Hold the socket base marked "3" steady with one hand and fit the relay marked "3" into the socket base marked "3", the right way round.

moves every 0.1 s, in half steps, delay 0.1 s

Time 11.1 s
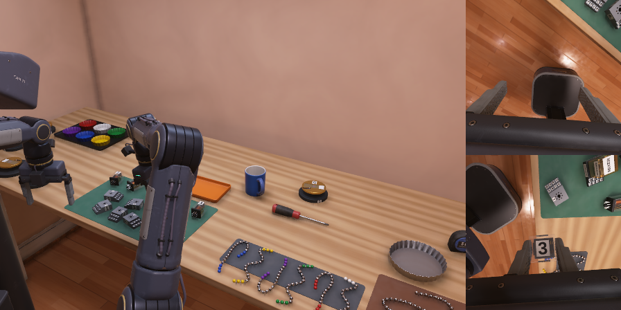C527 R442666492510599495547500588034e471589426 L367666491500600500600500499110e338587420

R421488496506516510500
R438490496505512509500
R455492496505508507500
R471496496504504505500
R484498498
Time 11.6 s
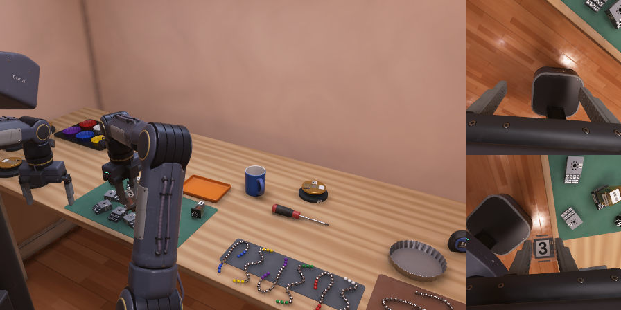C527 R423663491501600499558500581034e466589428 L367666491500600500600500499110e338587420

hold
R502498499
hold
hold
hold
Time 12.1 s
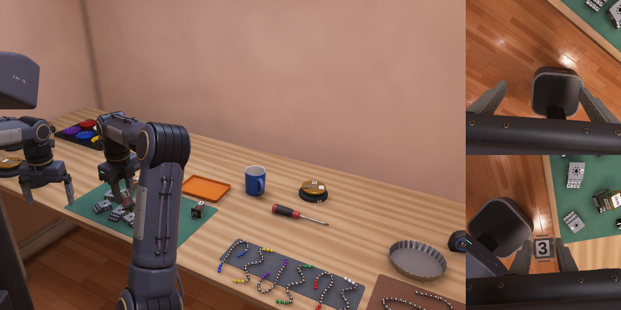C527 R421663491500600500559500581034e465589428 L367666491500600500600500499110e338587421

hold
R504500499
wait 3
B501502498
B503508491
B507516481
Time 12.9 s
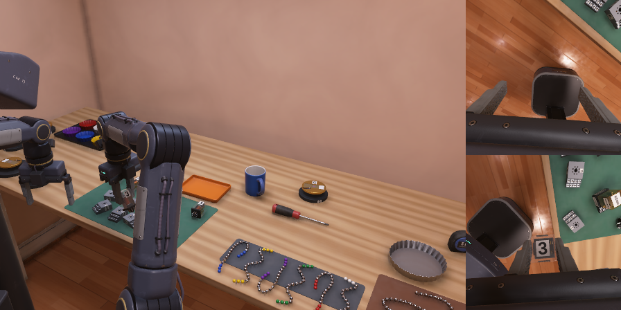C527 R421663491500600500559500581034e465589428 L367666491500600500600500499110e337587421

B510524470
B514531461
B518538453
B521545444
B523550437
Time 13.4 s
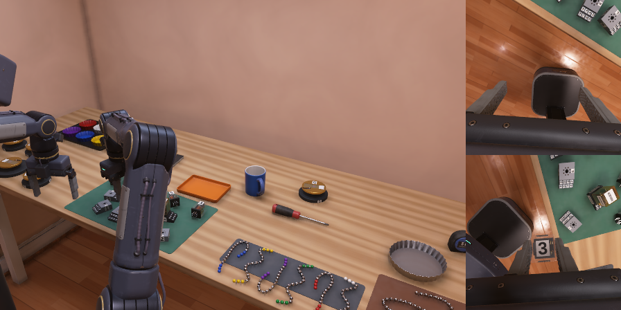C527 R421663495500600500568500573034e457589427 L367666502500600500599500486110e329587436

B526554432
B528558428
B530562423
B531562422
B530561422
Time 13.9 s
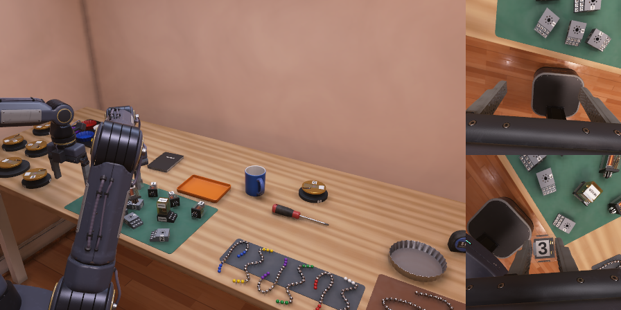C527 R423663505500600500585500552034e439589429 L372666525500600500592500461110e319587471

B530561422
B529560425
B527557429
B525552435
B523548440
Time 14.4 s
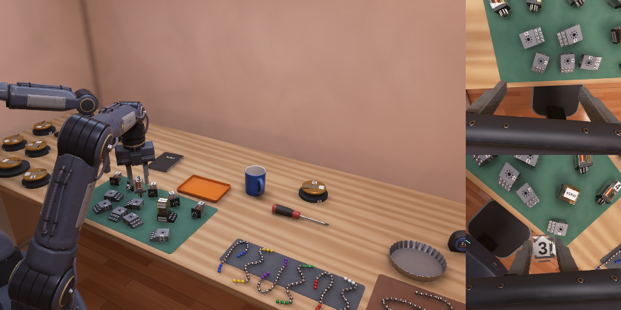C527 R427663514500600500597500526034e422589437 L384666548500600500577500436110e318587511

B520543446
B516536455
B513529464
B510522473
B506514483
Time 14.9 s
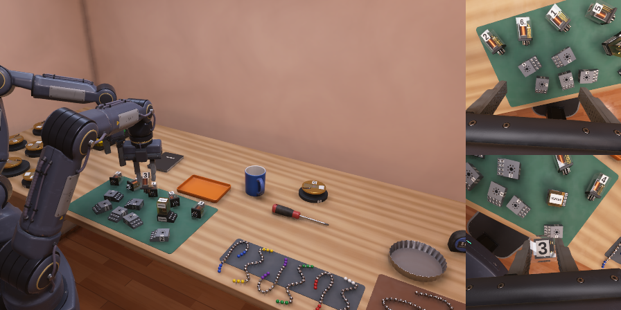C527 R431663519500600500600500507034e411589444 L396666560500600500563500423110e324587537

hold
hold
hold
hold
hold
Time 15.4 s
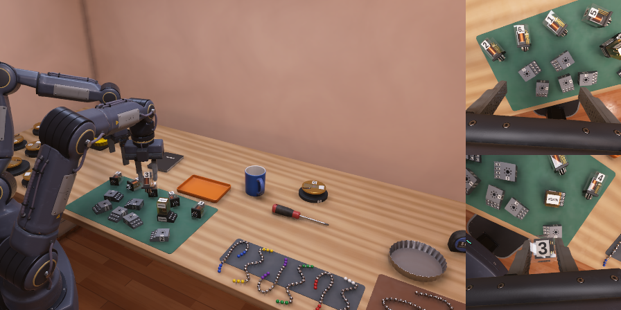C527 R432663519500600500600500504034e410589445 L398666562500600500561500421110e325587541

hold
hold
R492504507504502500500 L500502500497496503464
R485510521509504501500 L503508501494492507500
R475520535515508501500 L506516504491488510500
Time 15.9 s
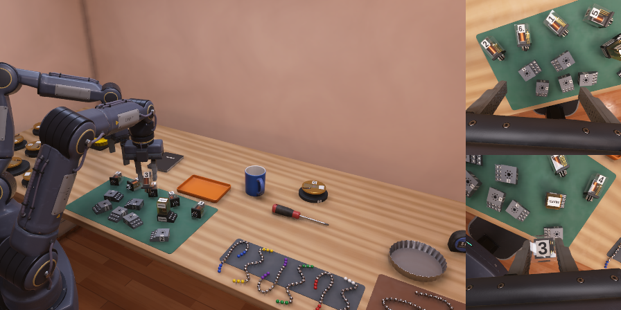C527 R431664521500600502600500503034e410589446 L398667562498600498563500422110e326588542

R466526550522510500500 L509520507488482513500
R457532560527512498500 L512526508483478517500
R452538570532514499500 L514528508482476520500
R451540573533514498500 L514530508479476519500
R452540570533514498500 L516528507479476517500
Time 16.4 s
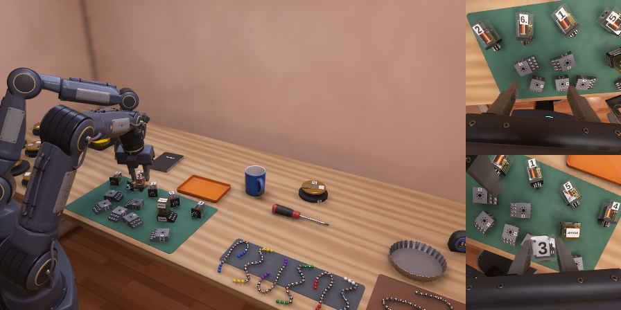C527 R421673537502597524600500492034e408589449 L402673564485597483576500435074e339593547

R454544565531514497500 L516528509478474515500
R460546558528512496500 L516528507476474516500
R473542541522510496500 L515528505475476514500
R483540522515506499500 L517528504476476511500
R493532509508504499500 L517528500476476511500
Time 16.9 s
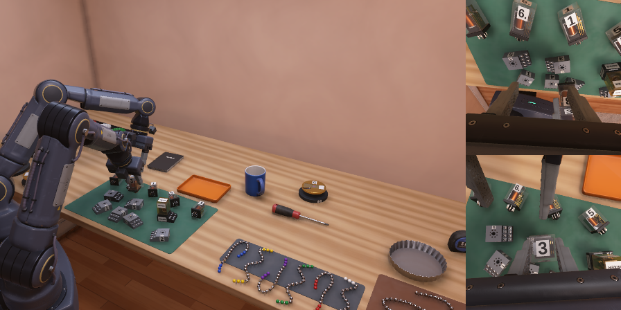C527 R411686552509588546598500481034e403590458 L406681567478588457589500455074e352605555

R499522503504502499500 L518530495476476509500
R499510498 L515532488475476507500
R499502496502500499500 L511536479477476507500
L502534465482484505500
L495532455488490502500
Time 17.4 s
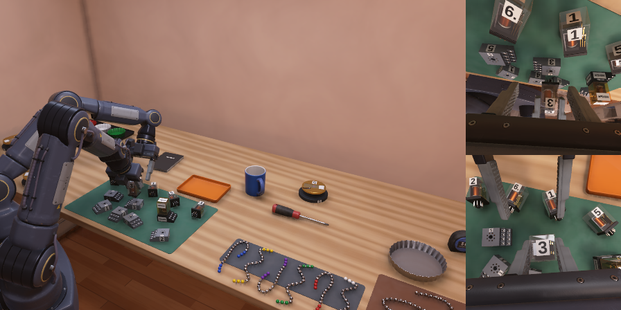C527 R411690553510587549598500479034e401591462 L410691564484574434597500476074e358617563

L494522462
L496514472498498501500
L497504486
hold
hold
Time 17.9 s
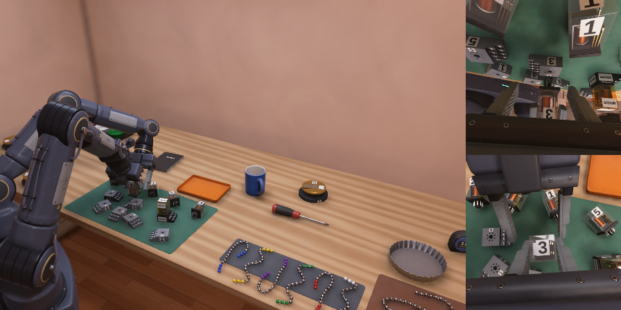C527 R411690553510587549598500479034e401591462 L409695557485571431598500479074e358616563

hold
hold
L499498496
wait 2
L499498498
hold
L499500498
R500498500504500499500 L498512494
R500498500506500500500 L496526491
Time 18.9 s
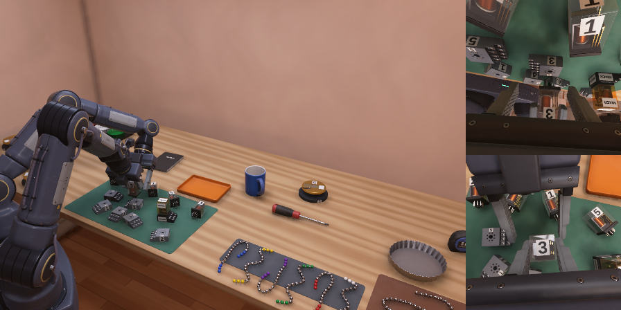C527 R411690553510586549598500479034e401591462 L409696556485571431598500479074e358616563

R500498500508500499500 L497538486500498500500
R500498500510500498500 L498542484
R497498499509500496500 L496534484
R499498498506500498500 L497524486
L497518486
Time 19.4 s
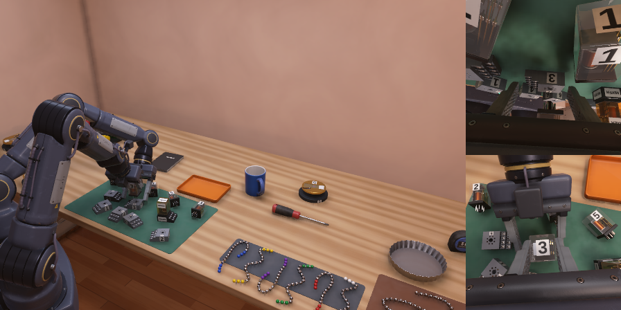C527 R411690553512582556598500479034e398590462 L409705553486571431598500480074e359619564

L498514488
L497508493
hold
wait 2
L501498497500500500460
L501498497500500500460
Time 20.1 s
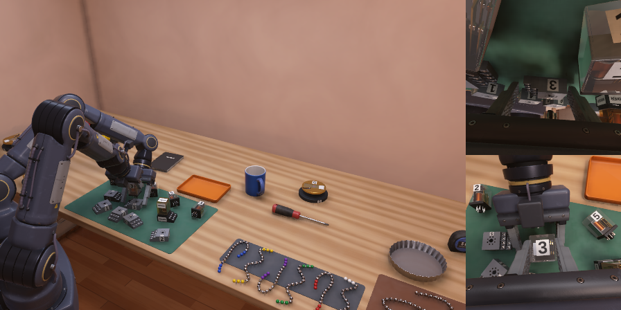C527 R411690553512582556598500479034e398590462 L408708551486571431598500480074e360620564

L499498498500500500460
L497498499500500500460
L499498498500500500490
L499498498500500500490
L499500498500500500490
L499502498
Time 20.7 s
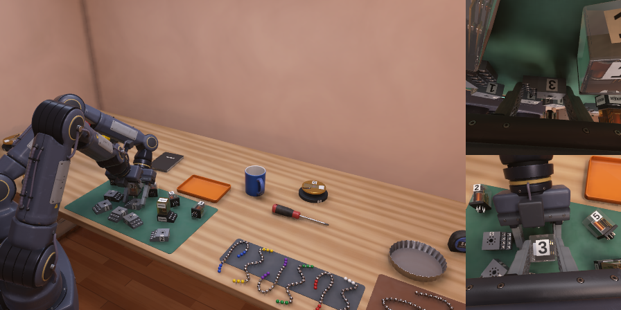C527 R411690553512582556598500479034e398590462 L408708551486570431598500480059e360620564

L499504498
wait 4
R499500498
R499504498502500499500
R499506498
R497508499
R499510498
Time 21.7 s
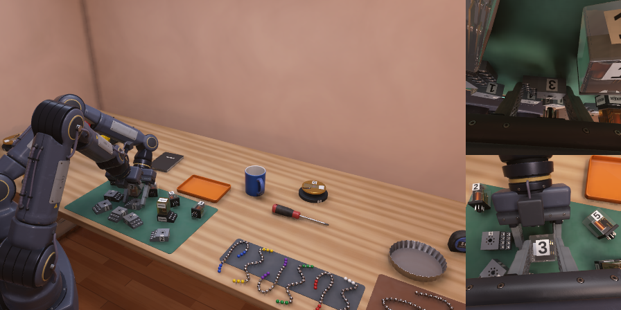C527 R411691553512582557598500479034e398590462 L408708551486570430598500480059e360620565

R499510498
R499508498
R499508498
R499508498
R499506498
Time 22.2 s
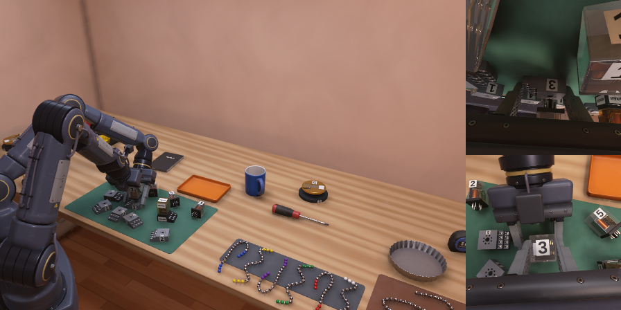C527 R411694553512582557598500479034e397591465 L408708551486570430598500480059e360620565

R499506498
R499506498
R499506498
R500496500 L499498498
hold
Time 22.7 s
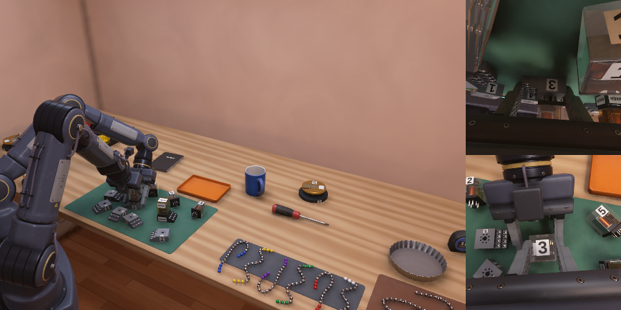C527 R411696553512582556598500479034e397592466 L408708551486570430598500480059e360620565

R499494498
hold
hold
hold
R499500498 L499500498
R499502498 L499502498
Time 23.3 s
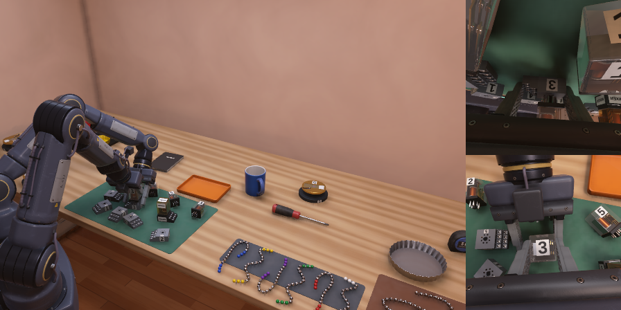C527 R411696553512582556598500479034e397591465 L408708551486570431598500480059e360620564

R499504498
L499504498
R499502498
hold
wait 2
R499506498
